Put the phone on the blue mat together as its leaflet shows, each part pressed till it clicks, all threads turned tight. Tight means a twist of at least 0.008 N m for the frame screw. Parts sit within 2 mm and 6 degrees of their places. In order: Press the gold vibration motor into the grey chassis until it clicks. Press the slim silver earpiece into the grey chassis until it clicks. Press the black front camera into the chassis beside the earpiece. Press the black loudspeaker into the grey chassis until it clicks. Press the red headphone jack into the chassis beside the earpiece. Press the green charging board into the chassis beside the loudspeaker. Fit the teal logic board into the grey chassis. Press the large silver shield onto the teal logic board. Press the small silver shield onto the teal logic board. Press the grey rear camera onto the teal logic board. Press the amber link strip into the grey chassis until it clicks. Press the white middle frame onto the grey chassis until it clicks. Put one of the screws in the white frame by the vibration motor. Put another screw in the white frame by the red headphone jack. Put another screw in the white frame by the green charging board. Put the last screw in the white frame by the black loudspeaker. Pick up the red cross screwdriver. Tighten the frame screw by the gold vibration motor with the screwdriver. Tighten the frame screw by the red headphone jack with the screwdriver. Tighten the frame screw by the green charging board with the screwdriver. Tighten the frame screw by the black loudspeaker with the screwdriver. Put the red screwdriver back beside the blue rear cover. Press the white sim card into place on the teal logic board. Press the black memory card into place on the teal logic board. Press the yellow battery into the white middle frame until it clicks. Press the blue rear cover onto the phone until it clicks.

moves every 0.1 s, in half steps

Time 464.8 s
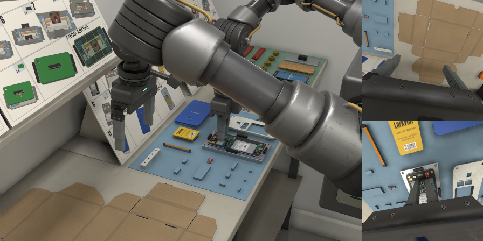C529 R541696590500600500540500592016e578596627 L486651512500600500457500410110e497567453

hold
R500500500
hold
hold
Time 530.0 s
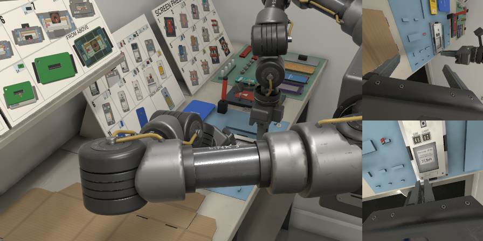C529 R565691571500600500542500591009e574593623 L532677529527565571567435535110e485617426

L524486499532534539500
L523484498531530538500
L523482498529528537500
L520484498528524536500
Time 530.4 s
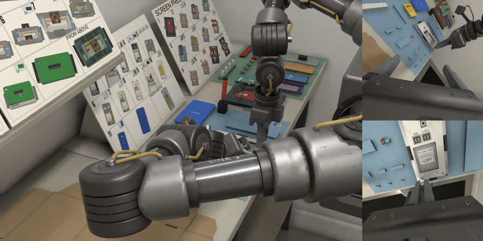C529 R565691571500600500542500591009e574593623 L537674529526557578588452505110e486623422

L517484496525522536500
L514484496522518533500
L512486495521516531500
L509488495518514528500e507516482
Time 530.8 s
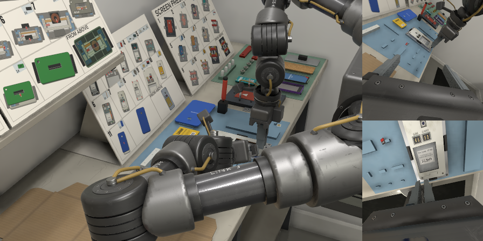C529 R565691571500600500542500591009e574593623 L540671528524550583596474488110e488629418

L508488494515512525500e506510487
L508488496514510524500e503510490
L508490496512508520500
L505492497509506518500
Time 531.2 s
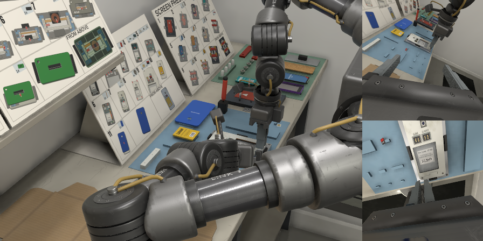C529 R565691571500600500542500591009e574593623 L541668527522546586598492480110e489631415

L503492497507506514500
L501494498507504511500
L501496498505502507500
L501500498502502504500
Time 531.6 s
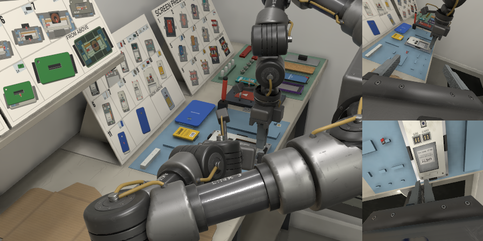C529 R565691571500600500542500591009e574593623 L542667527521544587597500477110e490633414

hold
L500500500
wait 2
R500496500
R499482502
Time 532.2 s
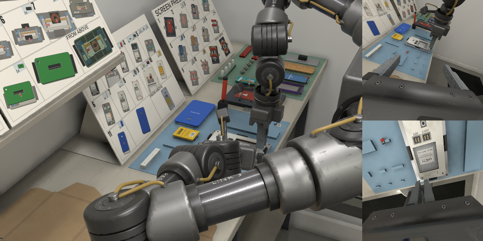C529 R565691571500600500542500591009e574592623 L542667527521544587597500477110e490633414

R497468510500500500504
R488458540
R479456573500498500506e577462548
R470458600e590470551
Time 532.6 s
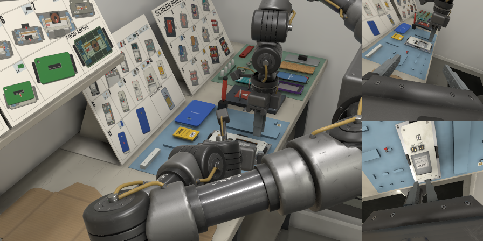C529 R562683578500600500541500591017e583586629 L542667526521544587597500477110e490633414

R467464610500500500504e585480544
R465468611500500500500e575488535
R464470613500498500504
R464468613
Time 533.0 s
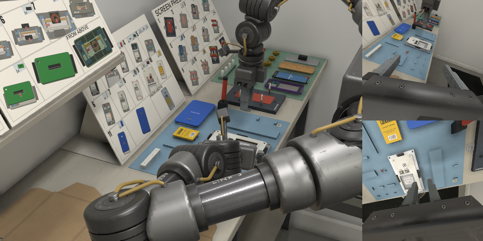C529 R555676601500600499541501591025e600583636 L542667527521544587597500477110e490633414

R466468614502498501504
R467472613
R467474610
R468484598
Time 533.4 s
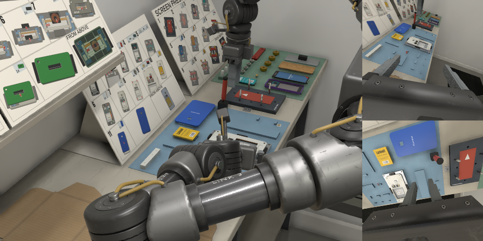C529 R548670625500600499540501592029e605582638 L542667527521544587597500477110e490633414

R473496584e487496494
R482504560
R488502537
R494502516
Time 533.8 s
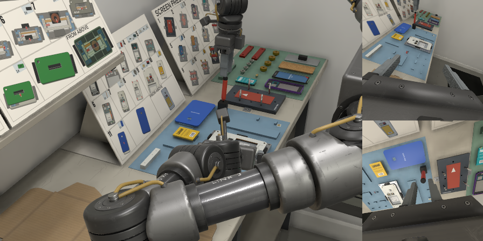C529 R544670638500600499540501592029e603582638 L542667527521544587597500477110e490633414

hold
hold
hold
hold
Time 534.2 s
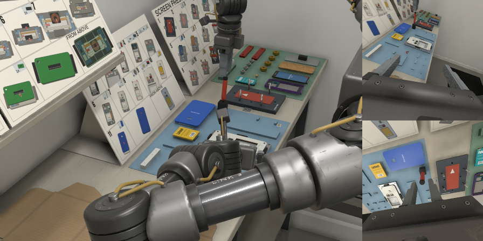C529 R544670639500600500540500592029e603582638 L542667527521544587597500477110e490633414

R500518500
R500538500
R503556500
R503562500
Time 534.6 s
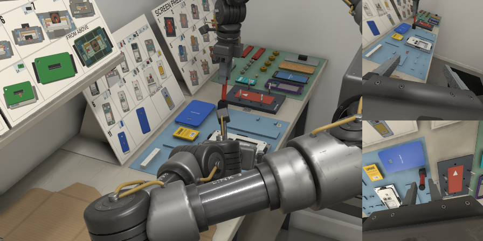C529 R544678639500600500540500592029e602586638 L542667527521544587597500477110e490633414

R501554498
R500540500
R500520500
hold
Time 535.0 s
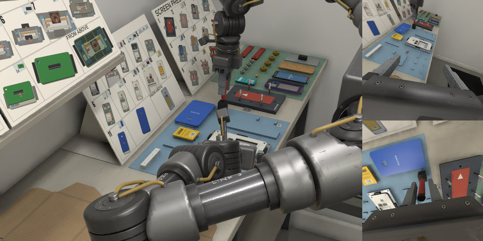C529 R544685639500600500540500592029e601591639 L542667527521544587597500477110e490633414

hold
R500498500500500500471
hold
hold
hold
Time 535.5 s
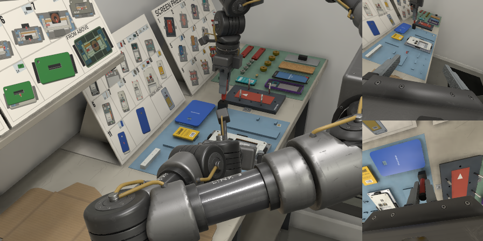C529 R544685639500600500540500592014e601591639 L542667527521544587597500477110e490633414

hold
hold
R501482498 L503506515500500500492
R501462498 L505514535500500500471
R500442500 L508528566e494530573
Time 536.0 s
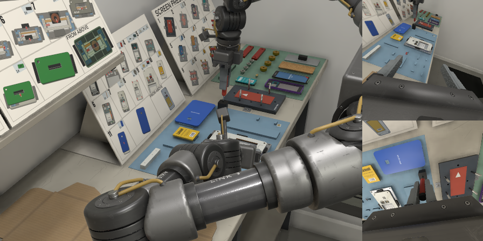C529 R544680638500600500540500592014e602589639 L542669531521544587597500476092e489634417

R498436496500496500500 L509538590500500500460e498538597
R493456474500472500500 L511544607500500500473e504542609
R489486447500444500500 L510546614500498500465e513542614
R485504430501428498500 L511548615e519544609
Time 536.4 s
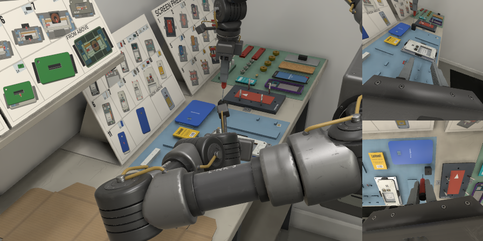C529 R543673631500600500515500599014e601583637 L544679554521544587597500477036e490642439

R483506426500422500500 L511548613500498500469e526540604
R483504424498422499500 L510546611e532536599
R484504425498422499500 L509544609502500501479e536530594
R484504425500422500500 L509544593e536528579
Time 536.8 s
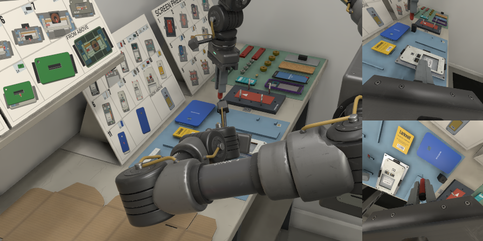C529 R539674616501600500460500592014e594581633 L546688576521544587597500476000e496650460

R484504425499420502500e462484471 L508542572
R483504424499420502500 L504536542
R483504424500422500500 L502528517
R483504424500422500500 L497520503
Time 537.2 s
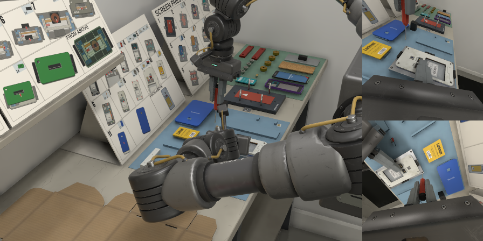C529 R536675601500600500417500555014e586578627 L547695584521544588597500477000e501654468

R483504426500422500500 L500514500
R486504435498430499500
R488504446498442499500
R490504461500458500500e476490475
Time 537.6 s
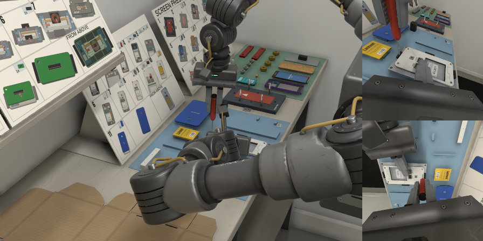C529 R533676588500600500401500511014e577577620 L547695584521542588597500477000e502655468

R493502476500474500500e486490483
R498500490
hold
R499500502499500502500
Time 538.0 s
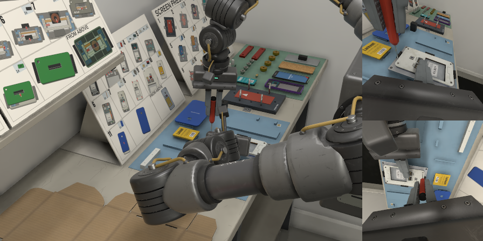C529 R533676585500600500400500504014e575576617 L547695584521542588597500477000e502655468

hold
hold
hold
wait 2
R497502503
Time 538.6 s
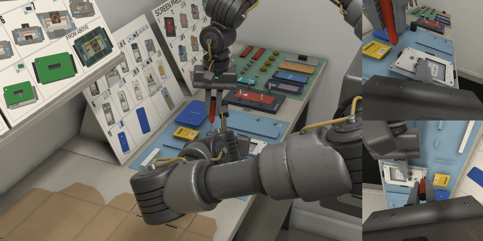C529 R533676585500600500400500504014e575576618 L547695584521542588597500477000e502655468

hold
hold
hold
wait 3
R500510500500496500500
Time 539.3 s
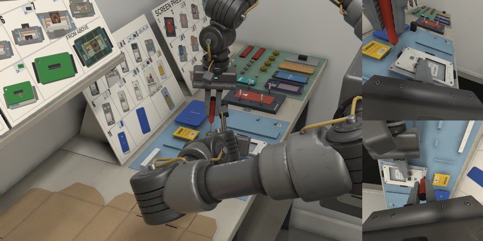C529 R532676586500600500400500504014e575576618 L547695584521542588597500477000e502655468

R500520500500494500500
R500520500
R499512502500498500500
hold
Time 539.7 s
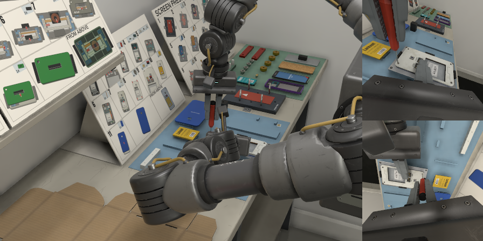C529 R532680585500600500400500501014e574578618 L547695584521542588597500477000e502655468

R500504500500506500500
R500504500500544500500
R499504502498582499500
R499504502498604499500
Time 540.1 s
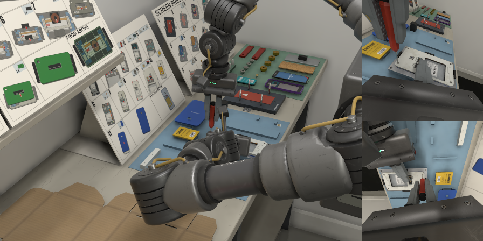C529 R532680585500600500404500529014e574580619 L547695584521542588597500477000e502655468

R499504502500608500500e501512506
R499504502500610500500
R499504502500610500500
R499504502500610500500
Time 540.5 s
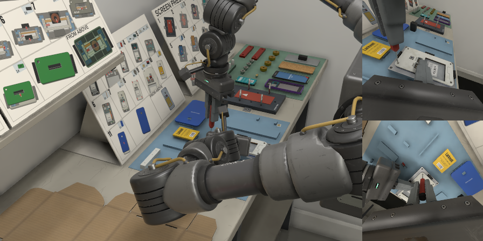C529 R532680585500600500452500588014e575583620 L547695584521542588597500477000e502655468

R499504502500608500500e501512506
R499504502498608499500
R499504502500608500500
R499504502500610500500
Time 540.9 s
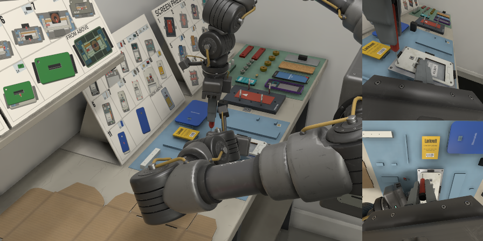C529 R532680585500600500527500596014e575585621 L547695584521542588597500477000e502655468

R499504502500608500500e502512507
R499504502499608502500
R499504502500608500500
R499504502500608500500e500508503
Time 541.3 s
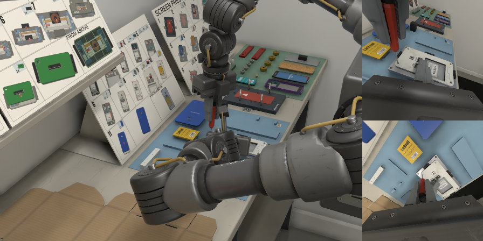C529 R532680586500600500587500550014e575588623 L547695584521542588597500477000e502655468

R499504502498608499500e500490497
R500504500500608500500
R500504500500610500500
R499504502500608500500e500510503
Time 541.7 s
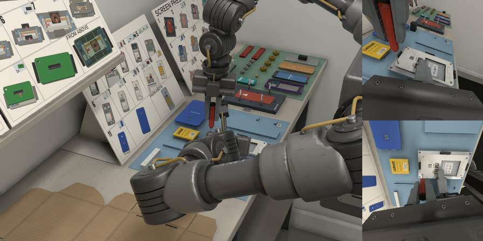C529 R533680585500600501597501474014e575588623 L547695584521542588597500477000e502655468

R499504502497608500500e501494498
R497504500500608500500e498490496
R497504500500608500500
R497504500500608500500
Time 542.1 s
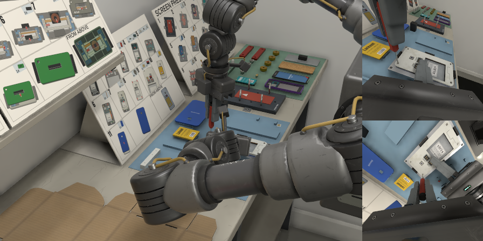C529 R533680585500600501551501414014e575588622 L547695584521542588597500477000e502655468

R499504502499608502500e502510504
R499504502499610502500e501492498
R499502502500602500500e501488498
R499500502500566500500
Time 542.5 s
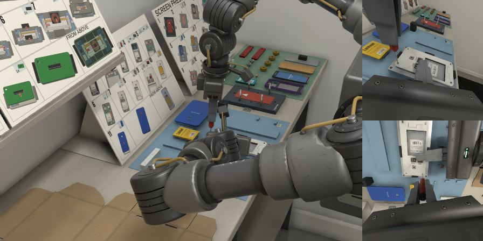C529 R533680585500600500478500402014e575588622 L547695584521542588597500477000e502655468

R497496500500518500500
R499496502500460500500
R500496500500416500500e499484494
R500498500500394500500
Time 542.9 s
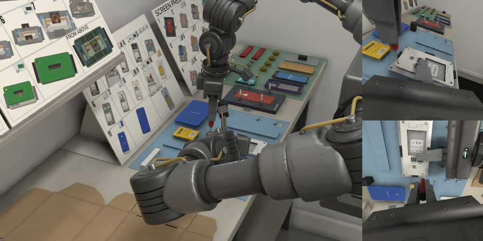C529 R533679585500600500496500400014e575586622 L547695584521542588597500477000e502655468

R499498502500392500500
R499498502500392500500
R499498502500392500500
R499498502500390500500
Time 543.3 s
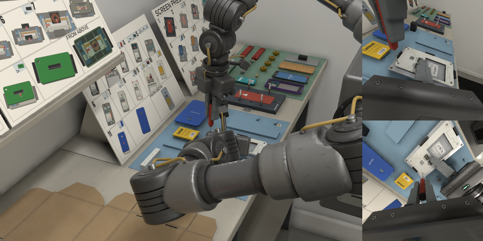C529 R532679585500600500568500426014e575584621 L547695584521542588597500477000e502655468

R499500502500392500500
R499498502500392500500e499484492
R500498500500390500500
R500498500500390500500
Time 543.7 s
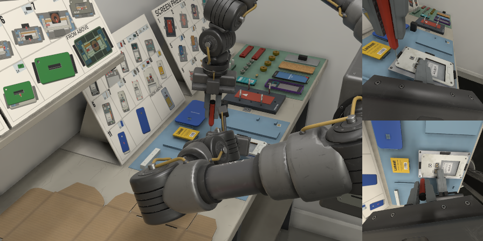C529 R532678586500600500600500496014e575581620 L547695584521542588597500477000e502655468

R500500500500390500500e499484492
R499500502500390500500
R499498502500390500500
R499498502500390500500
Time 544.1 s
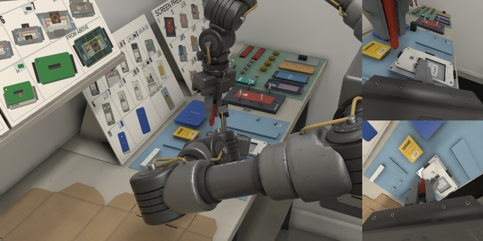C529 R532678585500600500574500568014e575578619 L547695584521542588597500477000e502655468

R499498502499390502500e500480490
R499498502499392502500e501490496
R498498499500390500500e500502503
R500500500500390500500
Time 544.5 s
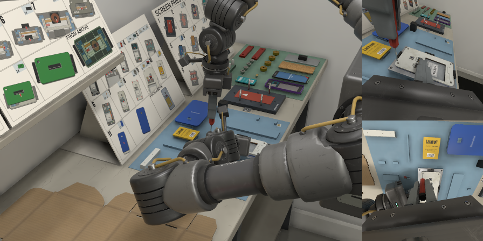C529 R532678585500600500505500600014e575577618 L547695584521542588597500477000e502655468

R499500502500390500500
R500498500500390500500e502500501
R500498500500390500500
R500500500500392500500
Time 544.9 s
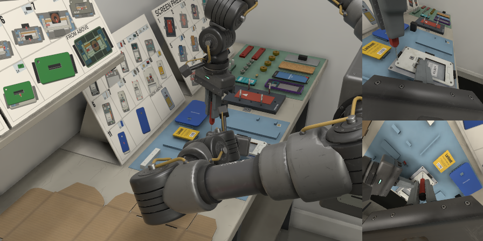C529 R532677585500600500432500574014e575577618 L547695584521542588597500477000e502655468

R499498502500398500500
R499500502500432500500
hold
hold
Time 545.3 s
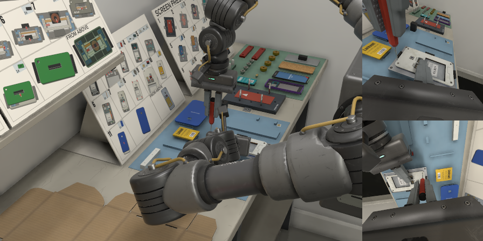C529 R532677585500600500406500533014e575575617 L547695584521542588597500477000e502655468

hold
hold
hold
R500500500500494500500
R500502500500474500500e502514510
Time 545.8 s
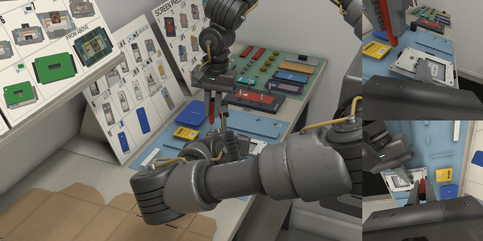C529 R532677585500600500405500530014e575575617 L547695584521542588597500477000e502655468

R499504502500452500500
R500506503500438500500
R499504502500440500500
R500508500500462500500
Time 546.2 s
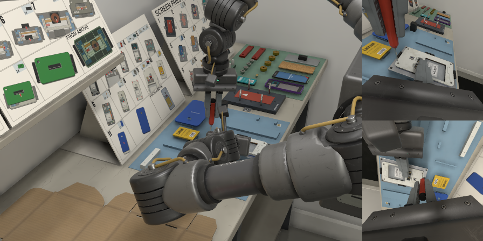C529 R532678585500600500400500490014e575577618 L547695584521542588597500477000e502655468

R500510500
R500512503
R499508502
R499506502
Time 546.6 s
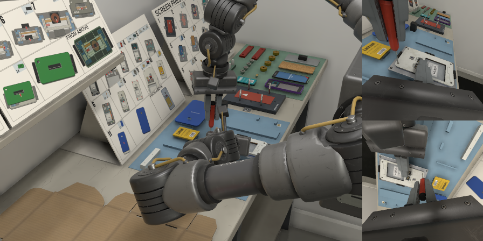C529 R532680585500600500401500488014e574578618 L547695584521542588597500477000e502655468

R500504500500506500500
R500504500500544500500
R499504502500584500500
R499504502498606499500
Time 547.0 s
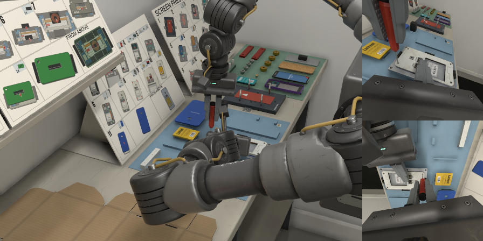C529 R532680585500600500403500526014e574579618 L547695584521542588597500477000e502655468

R499504502498612499500
R499504502500612500500e501516508
R499502502500612500500
R499502502500612500500
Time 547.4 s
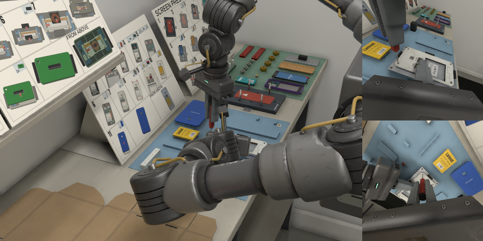C529 R532680585500600500452500588014e574583620 L547695584521542588597500477000e502655468

R499502502500610500500e502512507
R499502502500610500500
R500502500500610500500e502506504
R499502502500610500500e502502501
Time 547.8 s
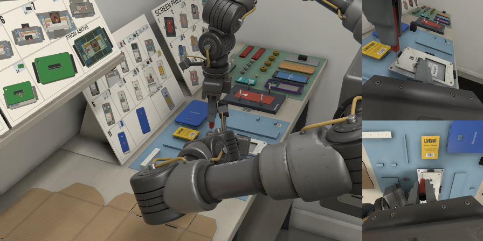C529 R532680585500600500528500596014e575585621 L547695584521542588597500477000e502655468

R499502502500610500500
R499502502500612500500
R499502502500612500500e501512506
R499502502500612500500
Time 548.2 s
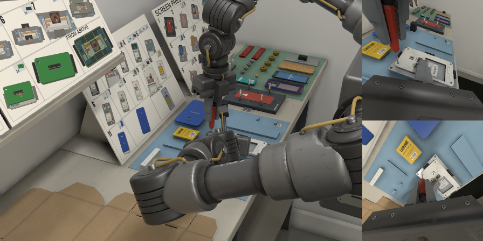C529 R532680586500600500588500547014e575587622 L547695584521542588597500477000e502655468

R499502502500610500500
R499502502500612500500e500504500
R499502502500612500500
R500502500500610500500e500500500
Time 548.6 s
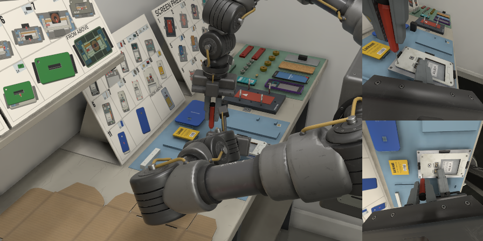C529 R532680586500600500595500470014e575589623 L547695584521542588597500477000e502656468

R500502500500612500500e500488497
R499502502500612500500
R497502500500612500500
R497502500500610500500e499510502
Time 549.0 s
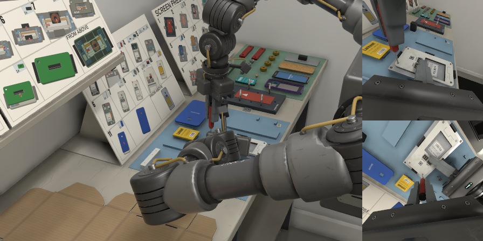C529 R533680585500600500545500411014e575589623 L547695584521542588597500477000e502655468

R499502502500610500500e500492497
R499502502500612500500e499486494
R499500502500604500500
R499498502500568500500
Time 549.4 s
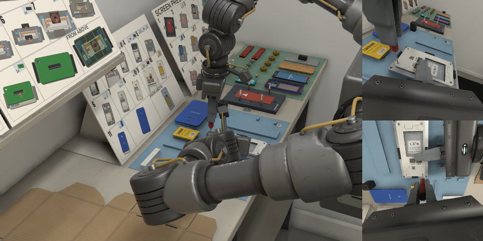C529 R532680585500600501473501404014e575587622 L547695584521542588597500477000e502656468

R499494502499520502500
R499494502499460502500
R500496500500416500500
R500498500500394500500e498480490
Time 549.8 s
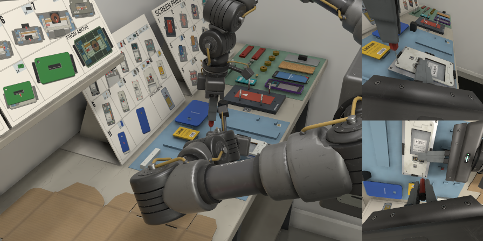C529 R533679585500600500507500400014e575587623 L547695584521542588597500477000e502655468

R499500502500392500500
R499498502500392500500
R499498502500390500500
R500498500500390500500
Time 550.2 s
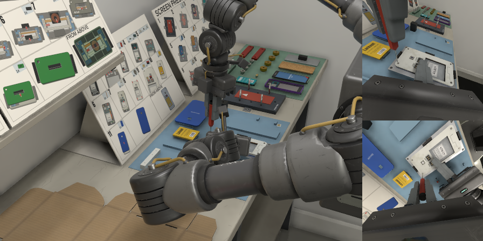C529 R532679586500600500575500434014e575584621 L547695584521542588597500477000e502655468

R500500500500390500500
R499500502502392501500
R499498502502390501500
R499498502500390500500
